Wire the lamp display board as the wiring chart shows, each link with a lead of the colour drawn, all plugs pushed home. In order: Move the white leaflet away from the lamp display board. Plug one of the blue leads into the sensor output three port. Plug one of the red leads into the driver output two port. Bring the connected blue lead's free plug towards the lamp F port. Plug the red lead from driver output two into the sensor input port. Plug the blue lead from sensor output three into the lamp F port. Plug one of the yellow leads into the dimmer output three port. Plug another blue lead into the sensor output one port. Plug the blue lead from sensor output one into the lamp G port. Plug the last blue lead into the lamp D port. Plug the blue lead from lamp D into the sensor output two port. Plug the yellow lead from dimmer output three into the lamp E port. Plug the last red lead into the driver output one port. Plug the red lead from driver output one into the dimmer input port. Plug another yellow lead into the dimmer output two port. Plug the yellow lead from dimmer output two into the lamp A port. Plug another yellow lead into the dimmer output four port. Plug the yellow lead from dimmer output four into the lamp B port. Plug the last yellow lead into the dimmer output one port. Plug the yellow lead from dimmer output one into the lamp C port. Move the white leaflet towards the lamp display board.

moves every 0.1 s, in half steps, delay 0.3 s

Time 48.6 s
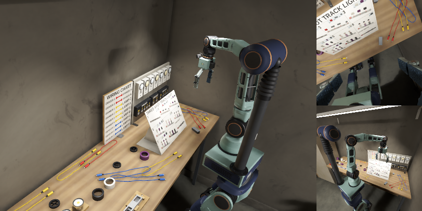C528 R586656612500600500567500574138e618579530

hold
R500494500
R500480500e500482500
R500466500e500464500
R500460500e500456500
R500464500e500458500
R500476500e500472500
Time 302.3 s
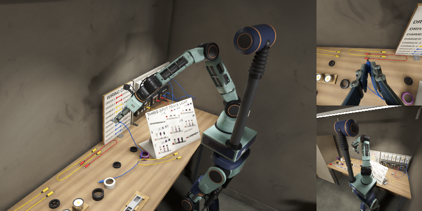C528 R465672522441579514521498598011e572587560

R515394517504516513500
R515398517506514511500
R515400515504512511500
R513402515504510511500
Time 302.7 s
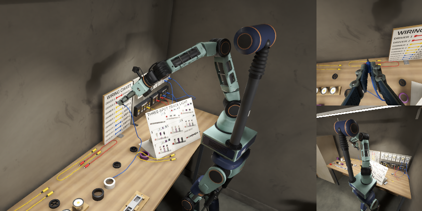C528 R470645526435572525536499593011e587579557

R509406516504510509500
R503412519503510507500
R497418524503508507500
R490428529503506507500
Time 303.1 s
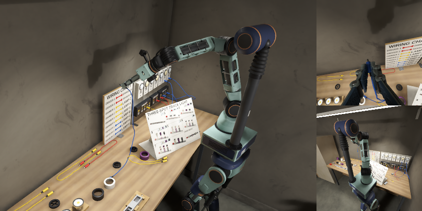C528 R473624530432566533543500590011e593576555

R486432532503504507500
R481442533503502505500
R479446535503502505500
R479452535501502504500
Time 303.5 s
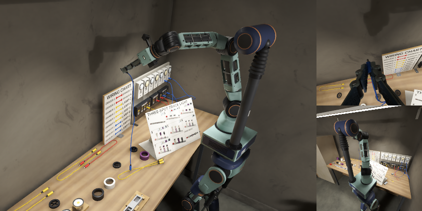C528 R472607535431563537547500588011e594576555

R480456533501502504500
R480464533503502505500
R478472530503502505500e482506509
R476478530
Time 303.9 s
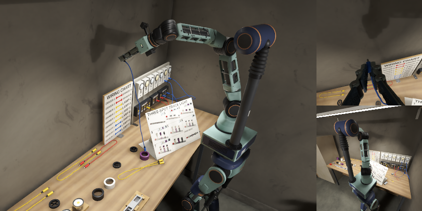C528 R468597542430561538548500587011e592577556

R478482532501502504500
R479488526501500504500
R479492523503500505500
R484496521
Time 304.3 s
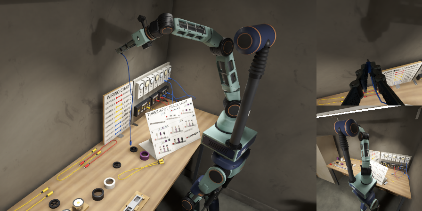C528 R463591549430559540550500587011e588578557

R487500516
hold
R498500502
hold
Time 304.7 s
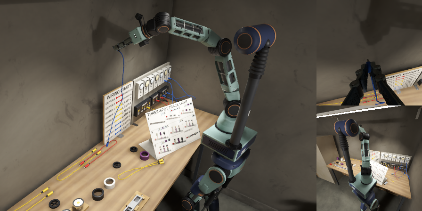C528 R459590554428556541550500587011e586579558

hold
hold
hold
hold
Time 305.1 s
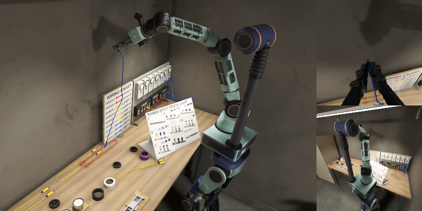C528 R459590555428556541550500587011e585579559

hold
hold
hold
hold
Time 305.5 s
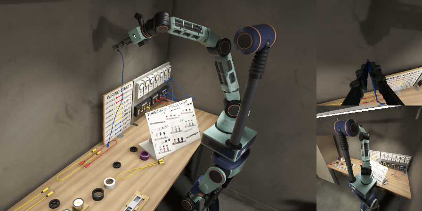C528 R459590555428556541550500587011e585579558

hold
hold
hold
hold
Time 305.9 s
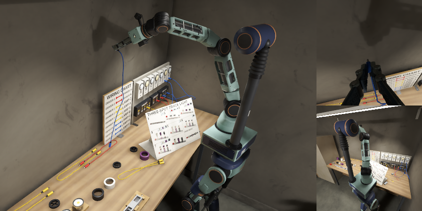C528 R459590555428556541550500587011e585579558

hold
hold
hold
hold
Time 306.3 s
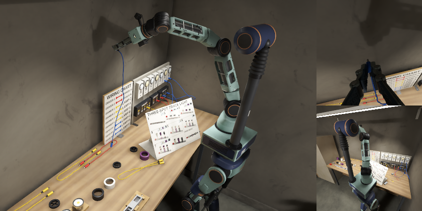C528 R459590555428556541550500587011e585579558

hold
hold
hold
hold
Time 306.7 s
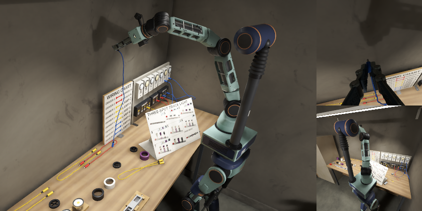C528 R459590555428556541550500587011e585579558

hold
hold
hold
hold
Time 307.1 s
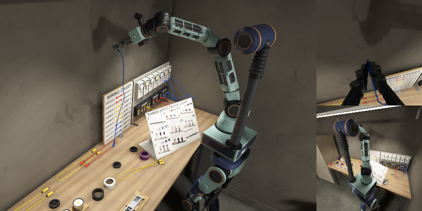C528 R459590555428556541550500587011e585579558

hold
hold
hold
hold
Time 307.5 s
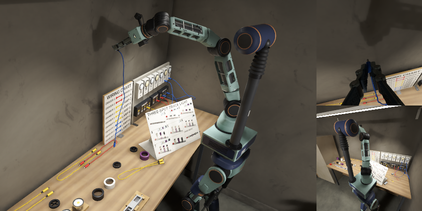C528 R459590555428556541550500587011e585579558

hold
hold
hold
hold
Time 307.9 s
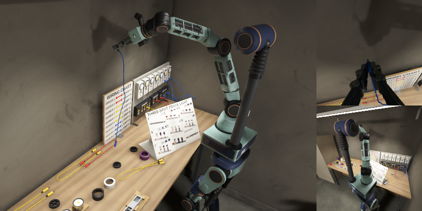C528 R459590555428556541550500587011e585579558

hold
hold
hold
hold
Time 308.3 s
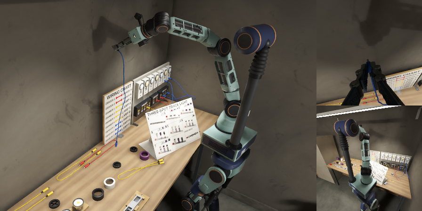C528 R459590555428556541550500587011e585579558

hold
hold
hold
hold
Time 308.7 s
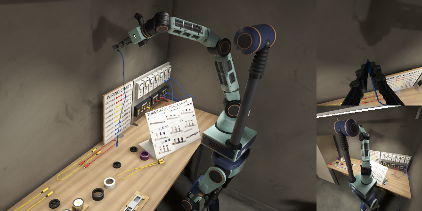C528 R459590555428556541550500587011e585579558

hold
hold
hold
hold
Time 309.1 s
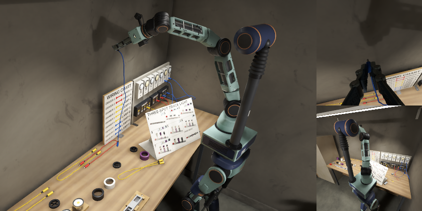C528 R459590555428556541550500587011e585579558

hold
hold
hold
hold
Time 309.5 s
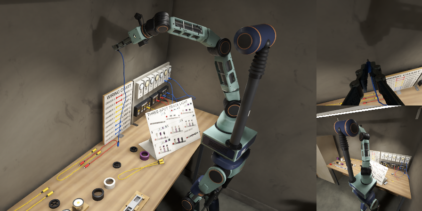C528 R459590555428556541550500587011e585579558

hold
hold
hold
hold
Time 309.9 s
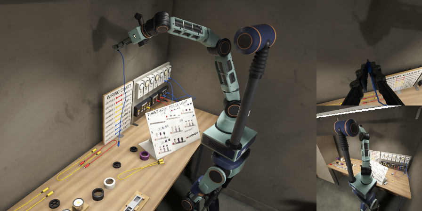C528 R459590555428556541550500587011e585579558

hold
hold
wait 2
B498498500
B494491500
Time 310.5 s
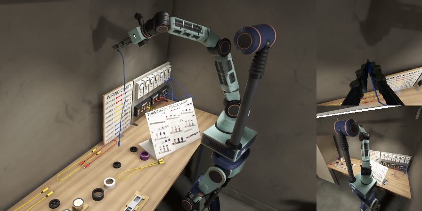C528 R459590555428556541550500587011e585579558

B488483500
B483476500
B480472500
B479471501
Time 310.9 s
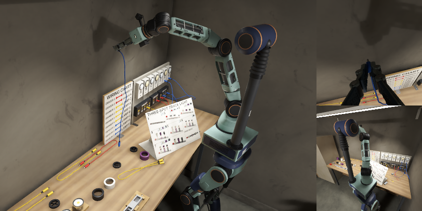C528 R462590555428556541550500587011e589579559

B481474501
B484479500
B490487500
hold
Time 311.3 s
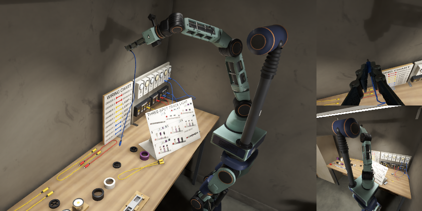C528 R476590558428556541550500587011e600579562

hold
B500500500
hold
hold
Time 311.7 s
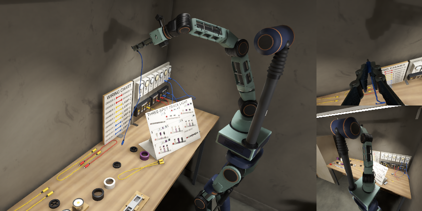C528 R482590559428556541549500587011e609579563

hold
hold
hold
hold
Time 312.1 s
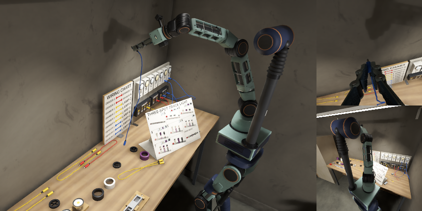C528 R482590559428556541550500587011e608579563

hold
hold
hold
hold
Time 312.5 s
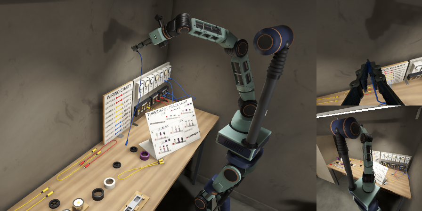C528 R482590559428556541550500587011e608579563

hold
hold
hold
hold
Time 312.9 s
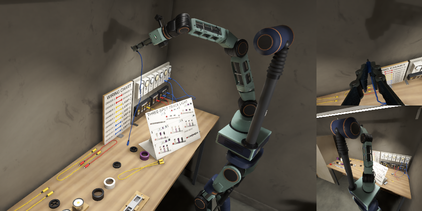C528 R482590559428556541550500587011e608579563

hold
hold
hold
hold
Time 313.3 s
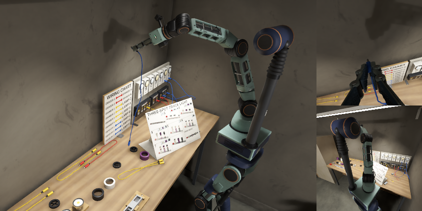C528 R482590559428556541550500587011e608579563

hold
hold
hold
hold
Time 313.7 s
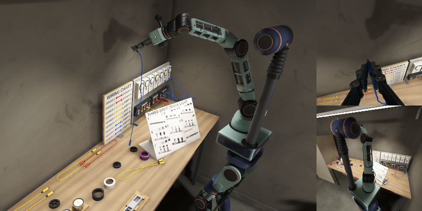C528 R482590559428556541550500587011e608579563

hold
hold
hold
hold
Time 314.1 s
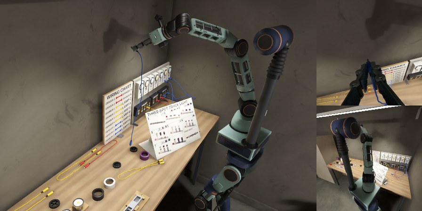C528 R482590559428556541550500587011e608579563

hold
hold
hold
hold
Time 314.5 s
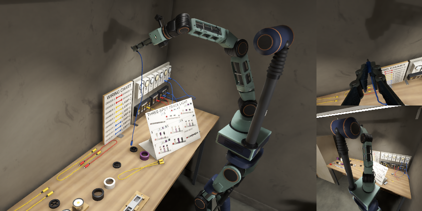C528 R482590559428556541550500587011e608579563

hold
hold
hold
hold
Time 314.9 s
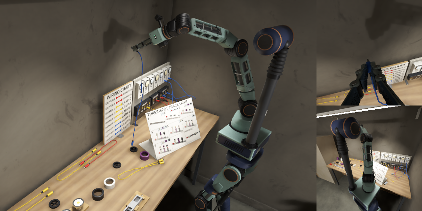C528 R482590559428556541550500587011e608579563

hold
hold
hold
hold
